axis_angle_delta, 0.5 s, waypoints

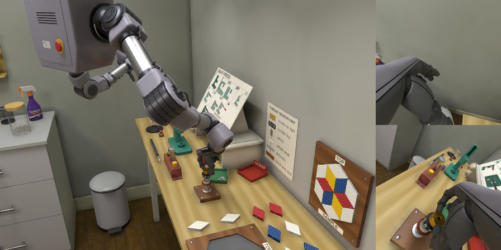R 229 -404 106, 0 -1 -100, 50 86 -1, 12, tips 14 27 108, 22 63 110, 5 45 63, -12 42 56, -28 40 51. L 546 418 300, 38 6 -92, 2 -100 -5, 96, tips 15 12 123, 26 -105 124, 5 -106 125, -16 -106 122, -40 -102 103. Camera -637 -1060 779, 70 60 -40, 64 -77 -4

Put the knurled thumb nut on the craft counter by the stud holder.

right position: -0.2 0.4 0.2; rotation: 0.01 0.01 1.00 58.6; gripper: 0.0; thumb: 0.3 1.2 -0.4; index: -0.1 -1.3 -0.7; middle: 0.0 0.0 0.1; ring: 0.0 0.0 0.0; little: 0.0 0.0 0.0
left position: 0.0 0.0 0.0
